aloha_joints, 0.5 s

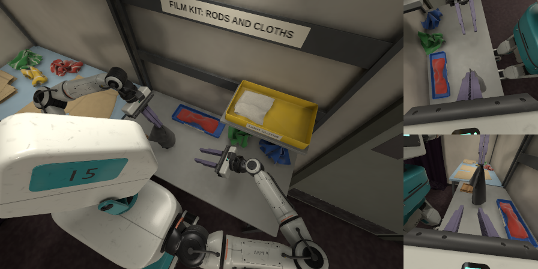R joints 105 74 -115 121 151 -43 -77, 370 -106 194, 1 89 -45, 100 -1 0, 44. L joints 112 51 -84 112 -60 83 -28, 394 114 283, 4 -41 -91, -100 5 -6, 2. Torso joints 327. Base. Camera 77 -259 973, 44 22 -87, 43 -90 -1
[1.947, 0.894, -1.464, 1.955, -1.045, 1.445, -0.496, 0.02, 1.834, 1.297, -2.012, 2.117, 2.630, -0.758, -1.351, 0.34, 0.327, 0.000, 0.000, 0.000]

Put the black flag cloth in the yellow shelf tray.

[1.932, 0.872, -1.474, 1.907, -1.010, 1.469, -0.673, 0.00, 1.684, 1.164, -1.888, 2.144, 2.543, -0.605, -1.241, 0.34, 0.330, 0.000, 0.000, 0.000]
